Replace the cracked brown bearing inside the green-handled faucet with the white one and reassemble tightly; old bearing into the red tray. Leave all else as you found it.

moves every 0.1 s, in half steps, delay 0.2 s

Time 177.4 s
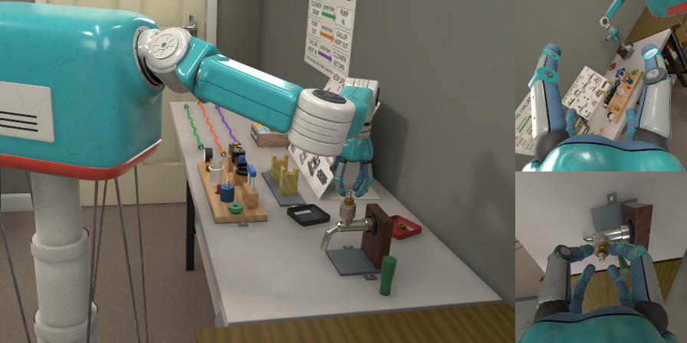C521 R557619543501600500577499436038t500474623i525500623m500526623r475500623e529565476 L382568655590507457457504410126t500573623i573500623m500427623r427500623e308600620

R513484475500472481500r499500500
R517498468498474476500
R521510461498476473500
R523520458498478473500e462524463
R527528456494476475500e460538466
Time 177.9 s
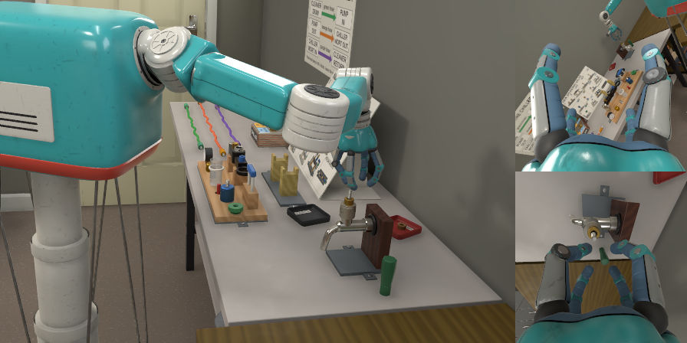C521 R561618536519598501588483456039t500474623i526500623m500526623r474500623e524564469 L382568655590507457457504410126t500573623i573500623m500427623r427500623e308600620

R529536452492474479500e458544470
R531544449492472486500e459540475
R532550447490470494500e469520479
R532550451489470503500e487502490
R530550455489470510500
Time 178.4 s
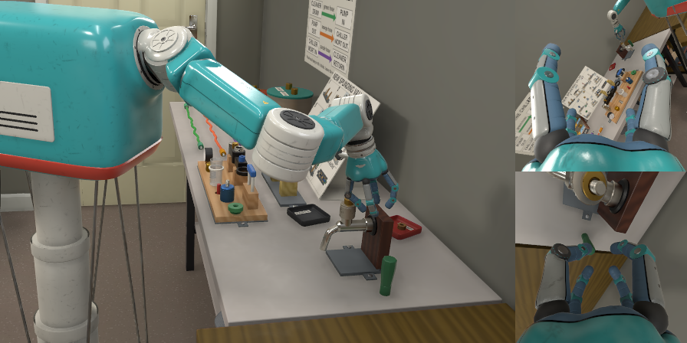C521 R570630521534594501593467484039t500474623i526500623m500526623r474500623e513573461 L382568655590507457457504410126t500573623i573500623m500427623r427500623e308600620

R525544463491472518500
R519538472493476524500
R516530482495480527500
R510524487496486530500
R507518492498492527500
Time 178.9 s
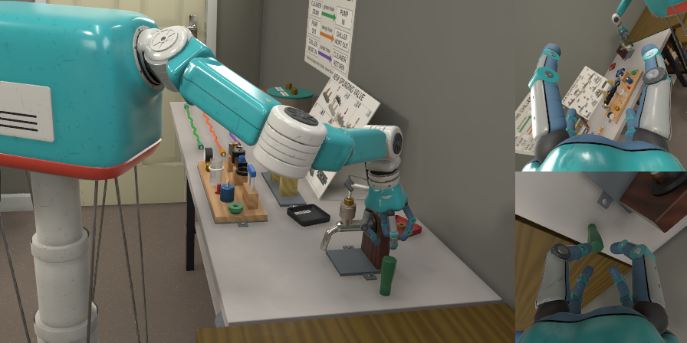C521 R576641513513599501599487508039t500474623i526500623m500526623r474500623e517571464 L382568655590507457457504410126t500573623i573500623m500427623r427500623e308600620

R505512496499498521500
R501506498500500512500
R500500500500500504500
hold
hold
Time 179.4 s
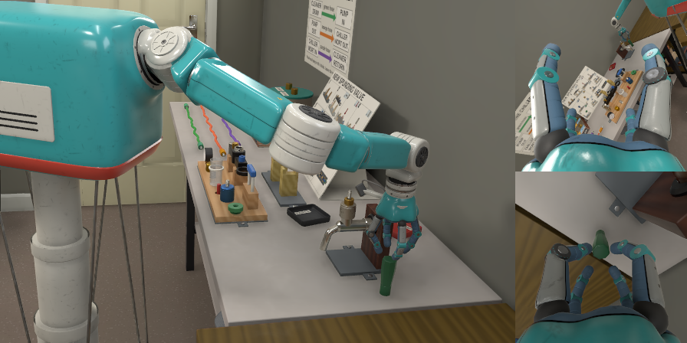C521 R576644512500600500600500510039t500474623i526500623m500526623r474500623e522572469 L382568655590507457457504410126t500573623i573500623m500427623r427500623e308600620

hold
R499512497
R498526499
R500532500
R500532500
R500524500
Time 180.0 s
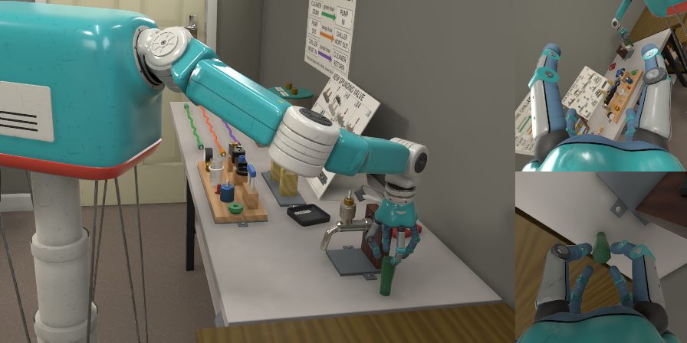C521 R576649512500600500600500510039t500474623i526500623m500526623r474500623e522574470 L382568655590507457457504410126t500573623i573500623m500427623r427500623e308600620

R498516499
hold
hold
hold
Rt500506500i494500500m500495500r505500500
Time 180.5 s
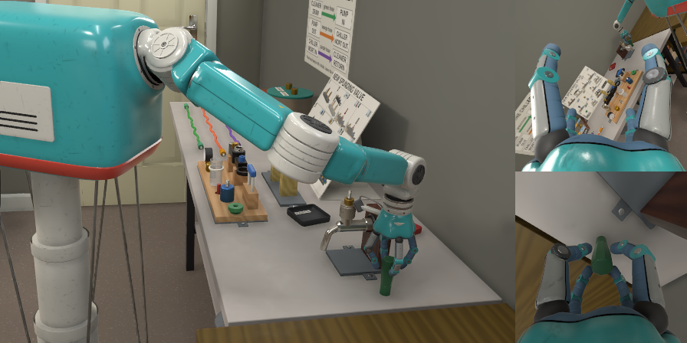C521 R576653512500600500600500510039t500474623i526500623m500526623r474500623e522576471 L382568655590507457457504410126t500573623i573500623m500427623r427500623e308600620

hold
Rt500506500i494500500r505500500
Rt500506500i494500500m500495500r505500500
Rt500506500i494500500m500495500r505500500
Rt500502499i497500499m500499499r501500499
Rt500510494i485500492m500485493r514500493
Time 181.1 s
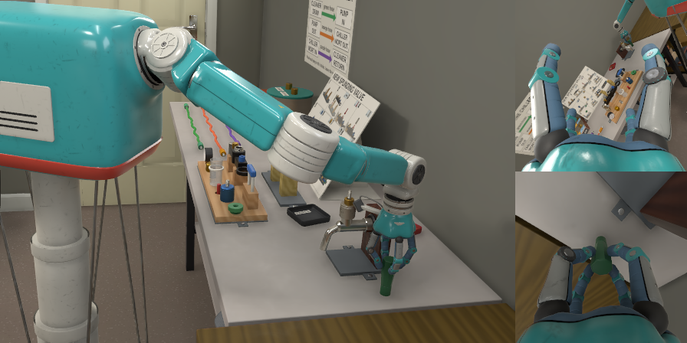C521 R576653512500600500600500510027t500481624i520500624m500522624r479500624e522576471 L382568655590507457457504410126t500573623i573500623m500427623r427500623e308600620

Rt500519489i473500483m500473484r526500484
Rt500524485i466500476m500467478r533500478
Ri467500477
hold
hold
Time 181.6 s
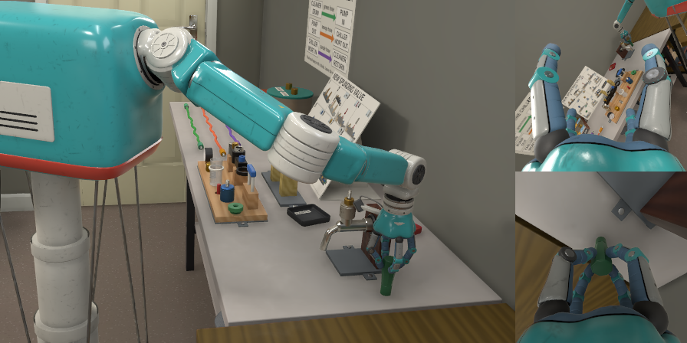C521 R576653512500600500600500510023t500483622i518500623m500520622r481500622e522576471 L382568655590507457457504410126t500573623i573500623m500427623r427500623e308600620

R500490500500496500500t500522486
R500478500499492497500
R497462501500484493500e493482484
R495452501500476488500
R491444506499472483500
R490440513497472477500
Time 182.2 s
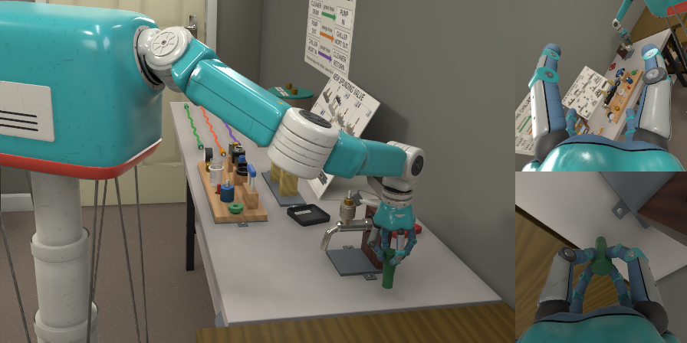C521 R576646513505600500598495521023t500483622i518500623m500520622r481500622e521572468 L382568655590507457457504410126t500573623i573500623m500427623r427500623e308600620

R488440516497474475500e478478470
R486440519497476475500e475500476
R482440522496474476500e476508481
R480438525494472480500e482510487
R476438532492472486500e493508496
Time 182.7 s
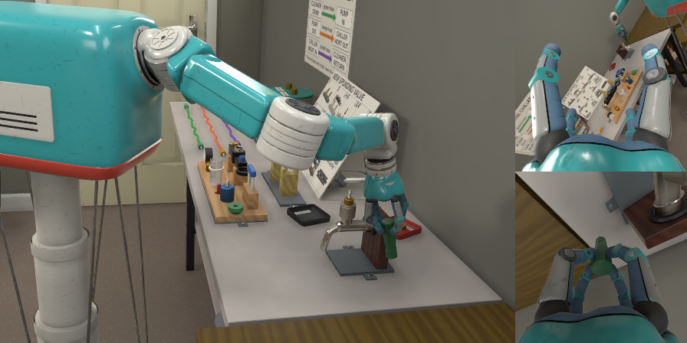C521 R572628519529596501584474548023t500483622i518500623m500520622r481500622e515568461 L382568655590507457457504410126t500573623i573500623m500427623r427500623e308600620

R474438538490472489500e506504506
R474436543489470495500e518492513
R471440543489470503500
R470444545489470510500
R471450543491470515500
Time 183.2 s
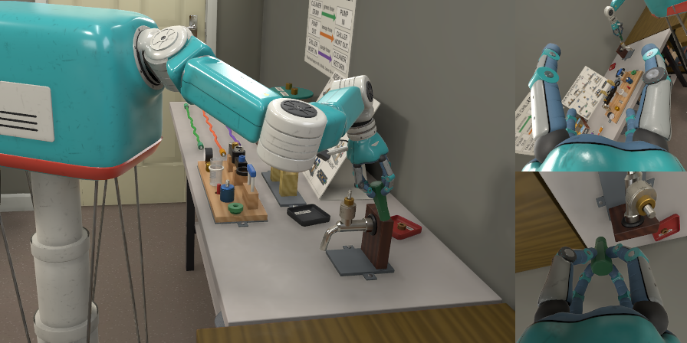C521 R565612530532595501566476571023t500483622i518500623m500520622r481500622e518566463 L382568655590507457457504410126t500573623i573500623m500427623r427500623e308600620

R474458543492472521500
R477468538493476524500
R482476534494480525500
R485486528498484527500
R489498519499490525500
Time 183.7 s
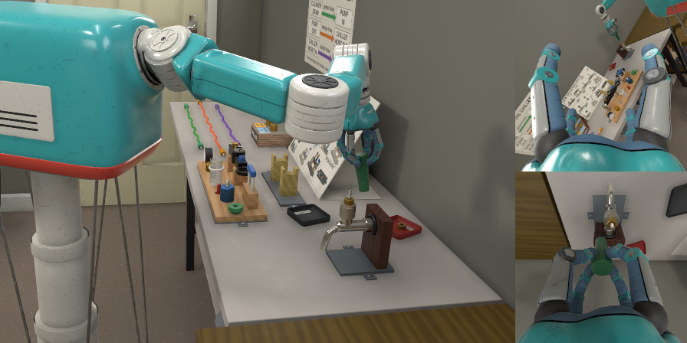C521 R559604540514599500552492585023t500483622i518500623m500520622r481500622e527558472 L382568655590507457457504410126t500573623i573500623m500427623r427500623e308600620

R494504510498496520500
R498504503499500509500
R498500499501500503500
Ri468501477r531501479
hold
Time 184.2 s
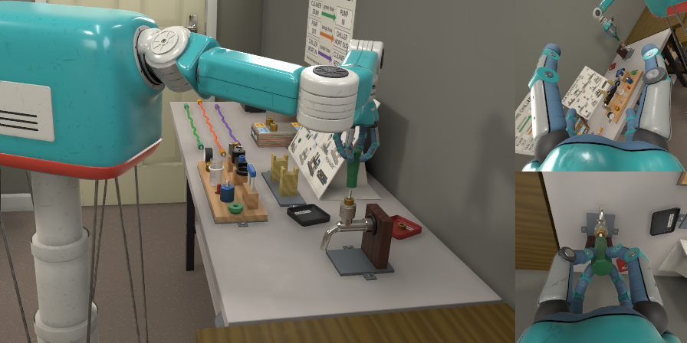C521 R557604543500600500548500588023t500483622i518500623m500520622r481500622e530556476 L382568655590507457457504410126t500573623i573500623m500427623r427500623e308600620

Ri468501477r531501479
Ri468501477m500467478r531501479
Ri468501477r531501479
Ri468501477r531501479
Ri468501477r531501479
Ri468501477r531501479
Ri468501477r531502479
R498502499i468502477r531502479
R497508498i468502478r531502480
R498510499i468502478r531502480
R499508497i468502477r531502479
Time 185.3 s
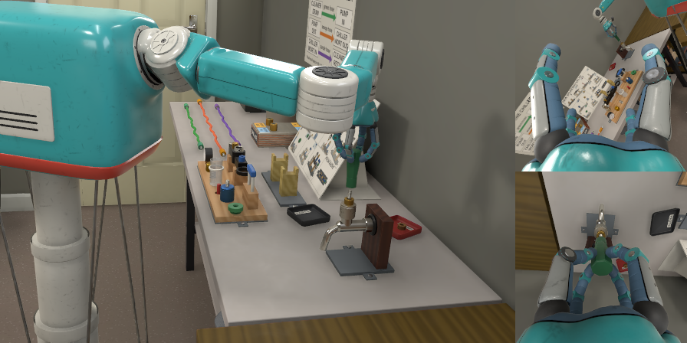C521 R557605543500600500548500588023t500483622i518500623m500520622r481500622e530557476 L382568655590507457457504410126t500573623i573500623m500427623r427500623e308600620

R501508498i468502477r531502479
R500510500i468502477r531502479
R498508499i468502477r531502479
R498508499i468502477r531502479
R499510497i468502477r531502479
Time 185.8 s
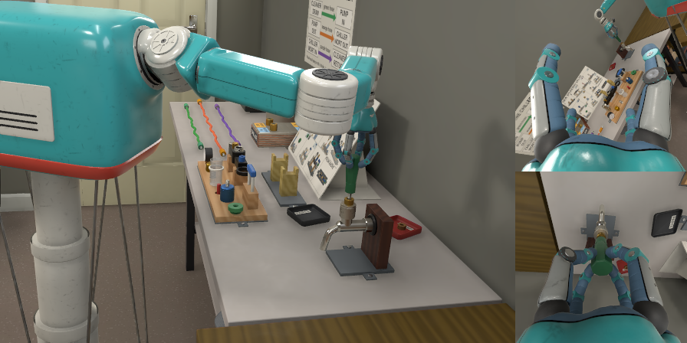C521 R557608543500600500548500588023t500483622i518500623m500520622r481500622e530558476 L382568655590507457457504410126t500573623i573500623m500427623r427500623e308600620

R501510498i468502477r531502479
R500508500i468502477r531502479
R500508500i468502477r531502479
R498498499i468502478m499467478r531502479
Ri468502478m499467478r532502479
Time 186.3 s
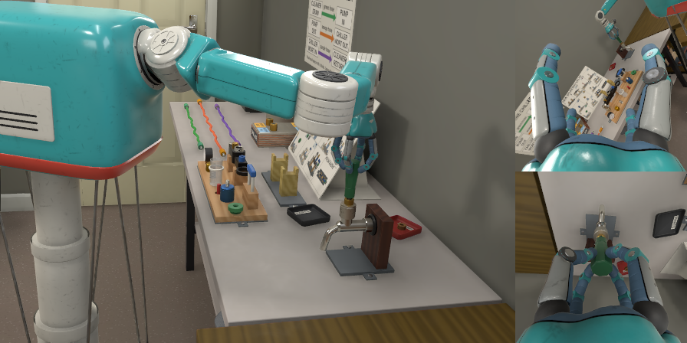C521 R557611543500600500548500588023t500483622i518500622m500520622r481500622e530558476 L382568654590507457457504410126t500573623i573500623m500427623r427500623e308600620

Rt500521487i468502478m499467477r532502479
Ri468502478m499467478r531502479
Ri468502478m499467478r532502479
Ri468502478m499467477r532502479
R498498499500508500500t500524485i466502475m499465474r534502476
R498500499500530500500t500524484i465502474m499464473r535502475
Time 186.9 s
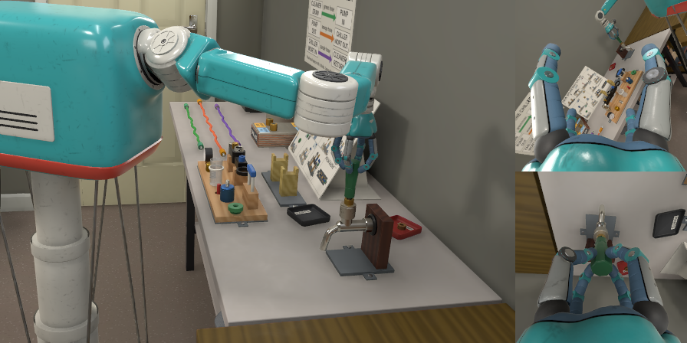C521 R557610543500600500548500588023t500483622i518500622m500520622r481500622e530558476 L382568655590507457457504410126t500573623i573500623m500427623r427500623e308600620

R500500500500556500500i465502474m499464473r535502475
R500502500500580500500i465502474m499464473r535502475
R502502501502598501500i465502474m499464473r535502475
R502502501501602503500i465502474m499464473r535502475
R500502500501604503500i465502474m499464473r535502475
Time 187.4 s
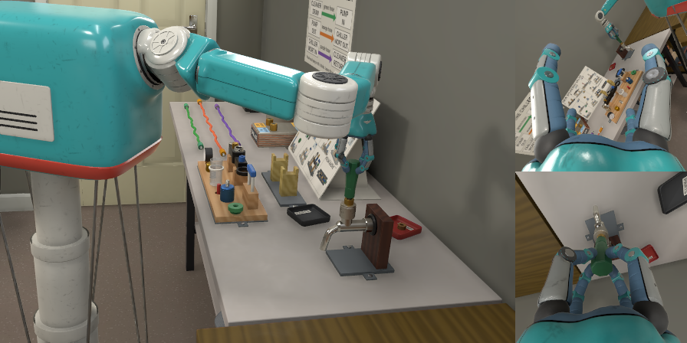C521 R557611543500600500593500538023t500483622i518500622m500520622r481500622e530559476 L381568655590507457457504410126t500573623i573500623m500427623r427500623e308600620

R501502498500602500500i465502474m499464473r535502475
R501502498500602500500i465502474m499464473r535502475
R501502498500602500500i465502474m499464473r535502475
R501502498502604501500i465502474m499464474r535503475
R499502497502604501500i465503474m499464473r535503475
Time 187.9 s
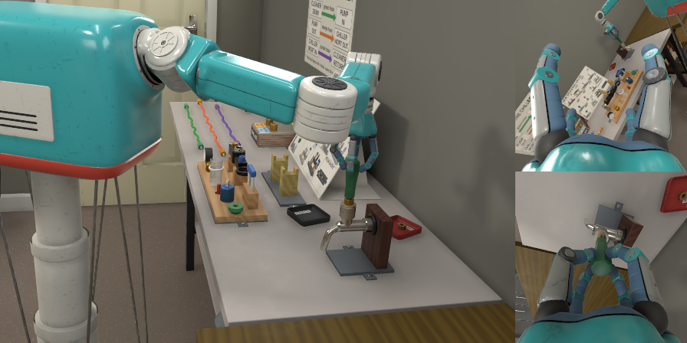C521 R557611543500600500589500455023t500483622i518500622m500520622r481500622e530562477 L382568655590507457457504410126t500573623i573500623m500427623r427500623e308600620

R500502496501602503500i465503474m499464473r535503475
R500502496501604503500i465503474m499464473r534503475
R499502497500602500500i465503474m499464473r534503475
R498502496500602500500i465503474m499465474r534503475
R498502496501604503500i465503474m499465474r534503475
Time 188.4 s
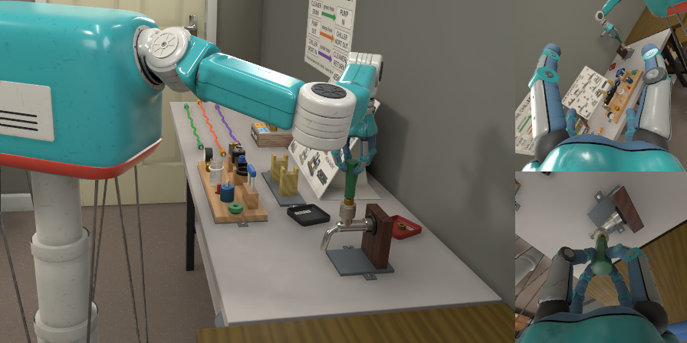C521 R557611543501600500504500400023t500483622i518500622m500520622r481500622e530564477 L382568655590507457457504410126t500573623i573500623m500427623r427500623e308600620

R498502496501604503500i465503474m499465474r534503475
R498502496502602501500i465503474m499465474r534503475
R498502496500602500500i465503474m499465474r534503475e500498500
R497502498501602503500i465503474m499465474r534503475e503482499
R497502498501602503500i465503474m499465474r535503475
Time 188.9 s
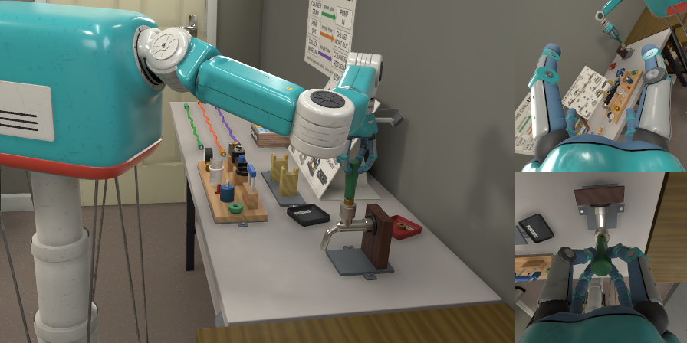C521 R557611543501600500426501433023t500483622i518500622m500519622r481500622e529567477 L382568655590507457457504410126t500573623i573500623m500427623r427500623e308600620

R497502498501604503500i465503474m499465474r534503475
R497502498502602501500i465503474m499465474r535503475
R496502500502602501500i465503474m499465474r535503475
R496502500501602503500i465503474m499465474r535503475e501490498
R497502501501604503500i465503474m499465474r535503475e502482497
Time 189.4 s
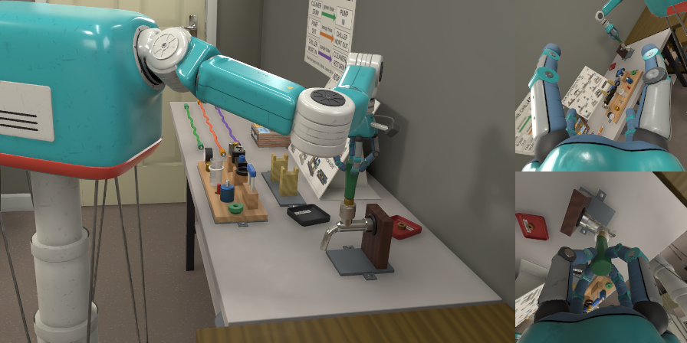C521 R557611543501600500402501522023t500483622i518500622m500519622r481500622e529567477 L382568655590507457457504410126t500573623i573500623m500427623r427500623e308600620

R497502501502604501500i465503474m499465474r535503474
R497502501502602501500i465503474m499465474r535503474
R497502501502602501500i466503474m499465474r535503474
R497502501502598501500i466503474m499465474r535503474
R499502502502582501500i466503474m499465474r535503474
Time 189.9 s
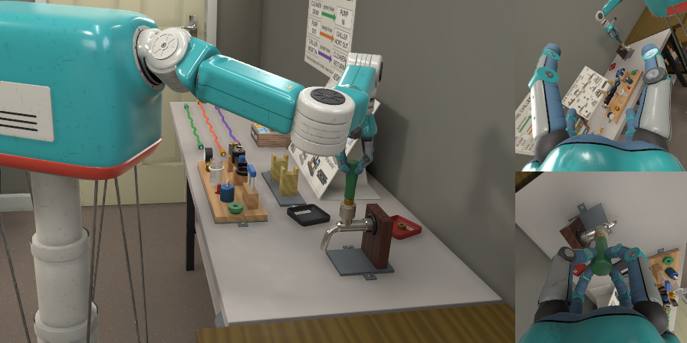C521 R557611543500600500462500592023t500483622i518500622m500519622r481500622e529567477 L382568654590507457457504410126t500573623i573500623m500427623r427500623e308600620

R499502502501560503500i466503475m499465474r535503475
R499502502502532501500i466503475m499465474r535503475
R499502502500510500500i466503475m498465474r535503475
Ri466503474m498465474r535503474
Ri466503474m498465474r535503474
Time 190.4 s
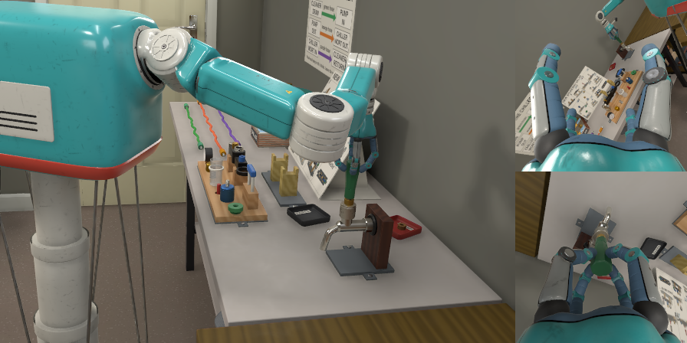C521 R557611543500600499507501600023t500483622i518500622m500519622r481500622e529569478 L382568654590507457457504410126t500573623i573500623m500427623r427500623e308600620

R500498500500500500500i466503475m498465474r535503474
Ri466503475m498465474r535503474
Ri466503475m498465474r535503475
Ri466503475m498465474r535503474
R500498500500500500500i466503475m498465474r535503474
Ri466503475m498465474r535503474
Ri466503475m498465474r535503474
Ri466503475m498465474r535503474
Rt500521487i470502480m498469479r531502479
R500500500t500509495i486501493m499485493r515501493
R500502500503498499500t500499500i500500501m500500501r500500501
Rt500498500i501500500m500502500r498500500
R500502500500498500500t500498500i502500500m500503500r497500500
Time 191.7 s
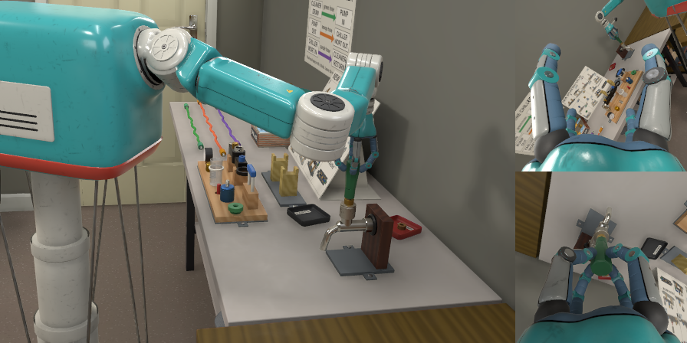C521 R557611543500600499507501600024t500482622i519500623m500520622r481500622e529569478 L382568655590507457457504410126t500573623i573500623m500427623r427500623e308600620

R500502500500480500500t500497499i503500499m500503499r497500499
R500500500500454500500t500497500i503500500m500503500
R498498499498428499500m500501500r499500500
R498498499498410499500t500498500i503500500r499500500
R500498500500400500500t500498501m500500501r499500501
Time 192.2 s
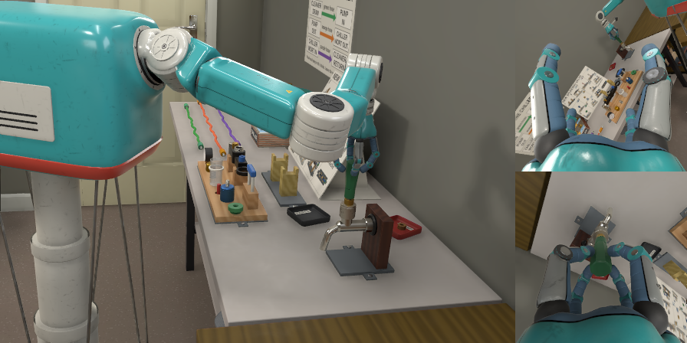C521 R557611543500600500484500599033t500478622i522500623m500524622r477500622e529568478 L382568655590507457457504410126t500573623i573500623m500427623r427500623e308600620

R501496498500398500500m500501501
R501496498501398498500r499500501
R498498499501398498500t500499500r499500500
R498498499498398499500i501500501
R500496500498396499500
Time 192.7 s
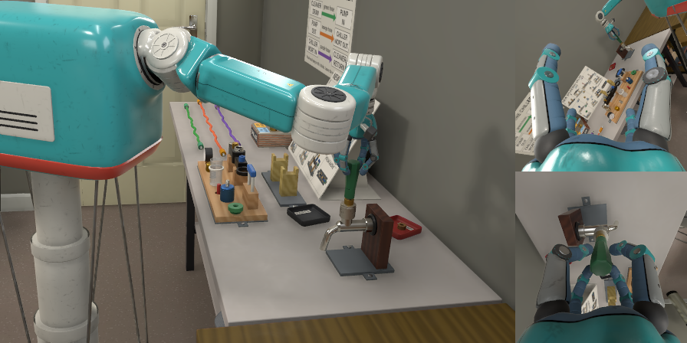C521 R557611543500600500411500546036t500475623i524500623m500525623r475500623e529565477 L382568655590507457457504410126t500573623i573500623m500427623r427500623e308600620

R500496500500398500500
R498496499501400498500
R499498497501400498500
R499498497500396500500
R501496498498396499500m500501500
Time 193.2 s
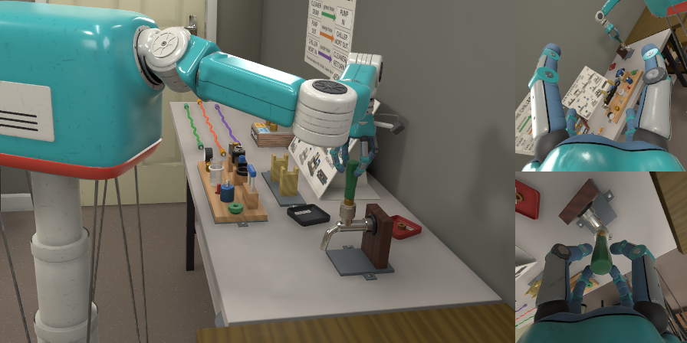C521 R557611543500600500417500445036t500475623i526500623m500525623r475500623e530562476 L382568655590507457457504410126t500573623i573500623m500427623r427500623e308600620

R500496500499398497500
R500498500501398498500
R498498499500398500500
R499496497500398500500
R501496498500398500500
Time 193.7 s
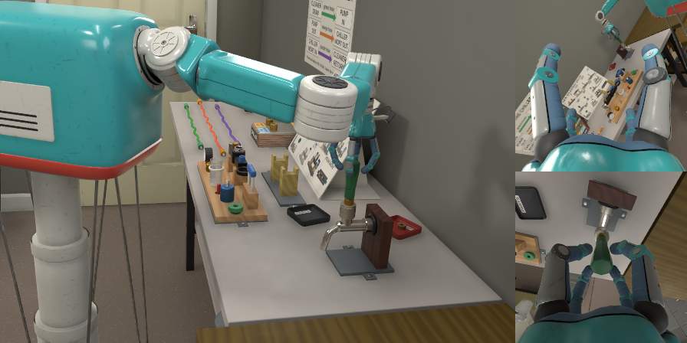C521 R557611543500600500498500400037t500475623i526500623m500525623r475500623e530560476 L382568655590507457457504410126t500573623i573500623m500427623r427500623e308600620

R500498500498398499500e501486498
R500498500499398497500
R498496499500398500500
R499496497500396500500
R501498498500398500500
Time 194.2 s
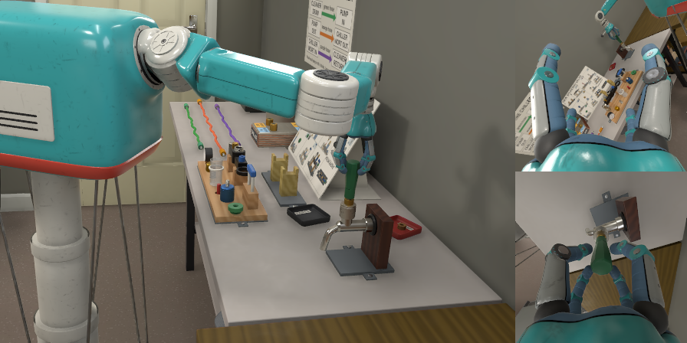C521 R557611543500600500574500433037t500475623i526500623m500525623r475500623e530558476 L382568655590507457457504410126t500573623i573500623m500427623r427500623e308600620

R500498500501398498500
R500496500499398497500
R498496499498398499500
R498498499498398499500
R501498498500398500500
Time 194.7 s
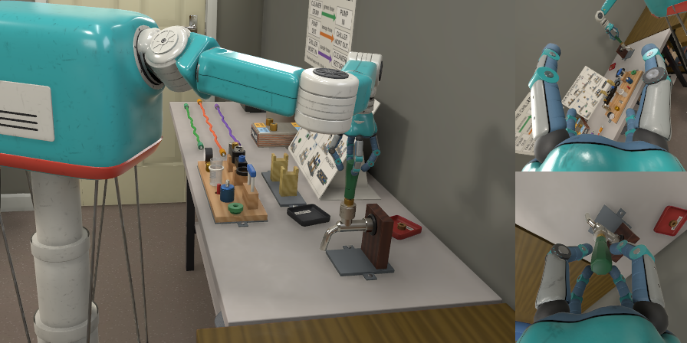C521 R557610543500600500595500532037t500475623i526500623m500525623r475500623e530557476 L382568655590507457457504410126t500573623i573500623m500427623r427500623e308600620

R501498498500410500500
R498498499500430500500
R498498499500458500500e499490497
R498496499500484500500
hold
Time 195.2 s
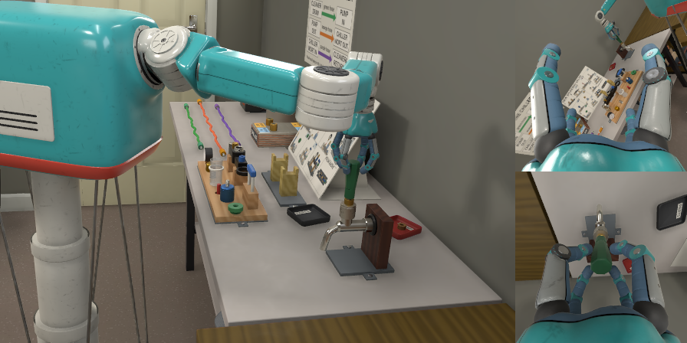C521 R557610543500600500551500586037t500475623i526500623m500525623r475500623e530555476 L382568655590507457457504410126t500573623i573500623m500427623r427500623e308600620

R500498500
Rt500502500i497500500m500498500r502500500
Rt500505500i494500500m500495500r505500500
R501498498
Rt500505500i494500500m500495500r505500500
Rt500505500i494500500m500495500r505500500
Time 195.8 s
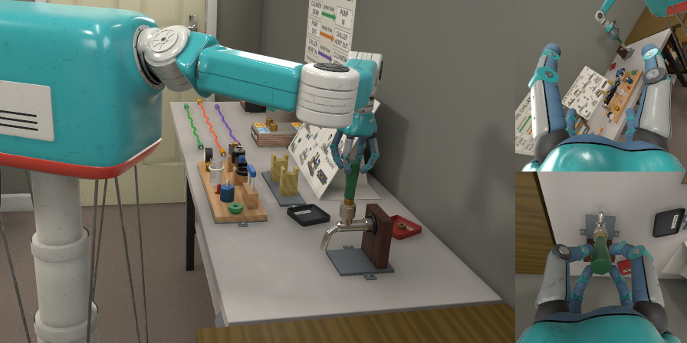C521 R557610543500600500550500587030t500479623i521500624m500522623r478500623e530555476 L382568655590507457457504410126t500573623i573500623m500427623r427500623e308600620

Rt500502499i495500498m500496499r503500499
Rt500512493i480500489m500481490r519500490
Rt500522486i468500478m500469479r531500479
R500498500500502500500t500526483i464500472m500464473r536500473
R500496500500520500500m500465474
R501496498500544500500t500524485
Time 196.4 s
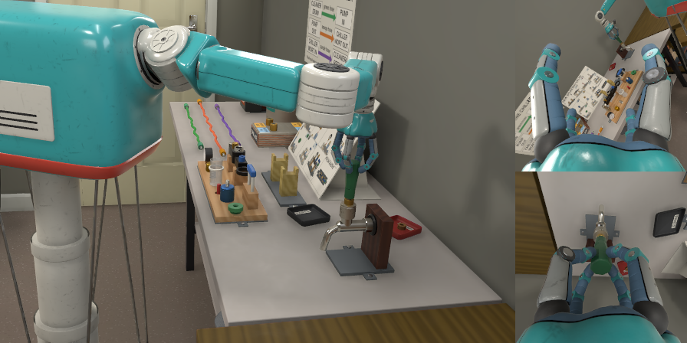C521 R557611543500600500550500587024t500482622i518500623m500519622r481500622e530555476 L382568655590507457457504410126t500573623i573500623m500427623r427500623e308600620

R501498498500572500500i465500474r535500475
R500498500500592500500m500466475
R501498498500600500500
R501498498502600501500
R499498497502602501500
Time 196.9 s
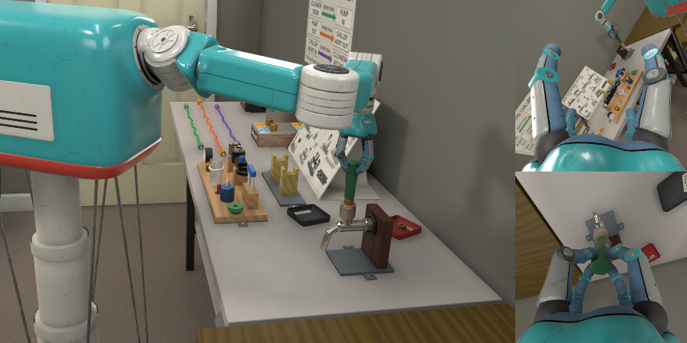C521 R557611543500600500594500535023t500482622i518500623m500519622r481500622e530556476 L382568655590507457457504410126t500573623i573500623m500427623r427500623e308600620

R499496497500602500500
R499496497500602500500
R499498497502604501500
R499498497502604501500e500500500
R499496497501602503500
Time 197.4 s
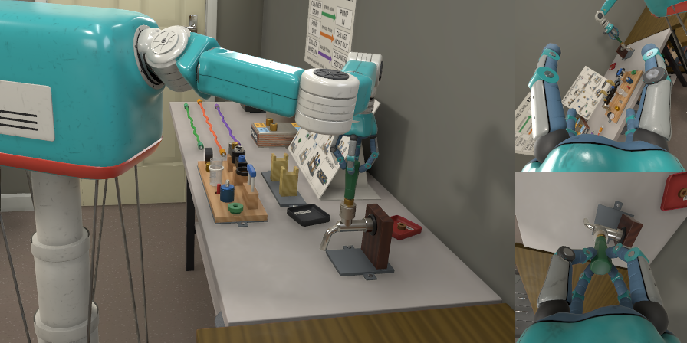C521 R557611543500600500588500452023t500482622i518500623m500519622r481500622e530558476 L382568655590507457457504410126t500573623i573500623m500427623r427500623e308600620

R498496499499602502500
R498498499500602500500
R498496499500602500500
R498496499502602501500
R498498499502604501500
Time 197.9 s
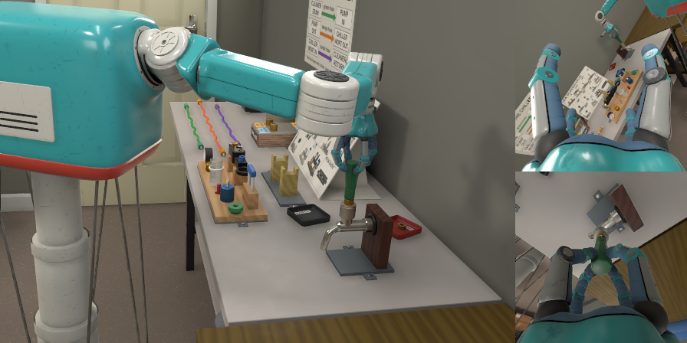C521 R557611543500600499502499400023t500482622i518500623m500519622r481500622e530559477 L382568655590507457457504410126t500573623i573500623m500427623r427500623e308600620

R498496499502602501500
R498496499502602501500
R498498499500602500500
R498496499500604500500
R498496499502604501500
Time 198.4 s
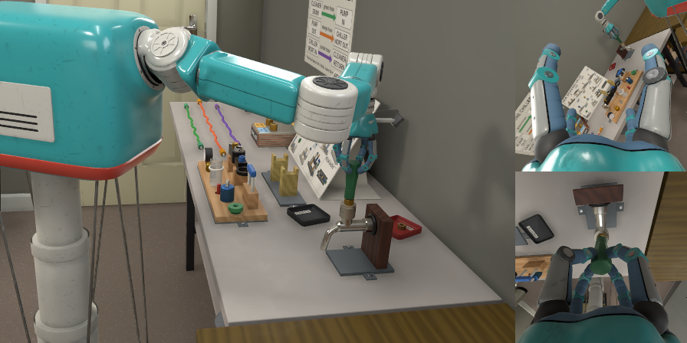C521 R557611543500600500425500434023t500482622i518500623m500519622r481500622e530561477 L382568655590507457457504410126t500573623i573500623m500427623r427500623e308600620

R498496499502602501500
R498496499502602501500
R500496500502602501500
R500496500502602501500
R500496500500602500500
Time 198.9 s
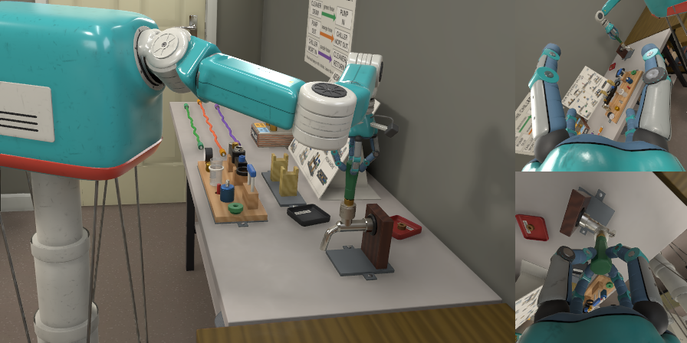C521 R557611543500600500403500524023t500482622i518500623m500519622r481500622e530565477 L382568655590507457457504410126t500573623i573500623m500427623r427500623e308600620

R500496500500604500500e501504503
R500496500502602501500
R500496500502602501500
R500496500502588501500
R500496500500570500500
